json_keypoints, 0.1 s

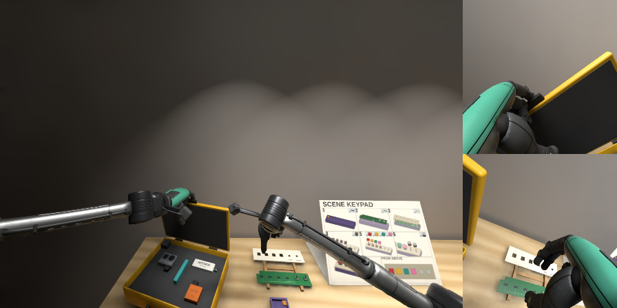R 485 -241 998, 1 1 -100, 85 -52 0, 42, tips 15 18 124, 24 75 126, 6 75 125, -10 40 66, -21 39 59. L 621 5 1064, 37 -19 -91, -79 45 -41, 46, tips 15 -6 124, 15 -90 125, 6 -43 74, -10 -40 66, -21 -39 60. Base. Camera 115 -23 1422, 93 -25 -28, -25 -97 1
{"right": {"points": [484.6, -241.4, 1118.1, 459.0, -224.5, 998.0, 512.0, -256.8, 998.2], "thumb": [15.2, 18.1, 124.5], "index": [24.0, 75.3, 125.7], "middle": [6.2, 75.1, 125.5], "ring": [-9.7, 40.1, 65.9], "little": [-21.4, 39.2, 59.2]}, "left": {"points": [576.5, 27.5, 1173.0, 594.6, 19.7, 1050.2, 646.7, -9.8, 1077.4], "thumb": [15.2, -5.9, 124.3], "index": [15.5, -90.5, 124.9], "middle": [6.4, -42.8, 73.7], "ring": [-9.9, -40.4, 66.1], "little": [-21.0, -38.8, 59.9]}, "base": [0.0, 0.0, 0.000]}

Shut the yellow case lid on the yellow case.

{"right": {"points": [485.9, -241.4, 1117.4, 460.0, -224.5, 997.4, 513.4, -257.1, 997.5], "thumb": [15.3, 18.2, 124.5], "ring": [-9.7, 40.2, 66.1], "little": [-21.1, 39.1, 58.7]}, "left": {"points": [542.3, 49.9, 1168.3, 564.0, 39.7, 1046.6, 613.0, 11.9, 1073.8], "thumb": [15.3, -5.9, 124.4], "index": [15.5, -83.2, 125.6], "middle": [6.3, -43.2, 74.1], "ring": [-10.0, -40.5, 66.1], "little": [-20.8, -38.7, 60.0]}}
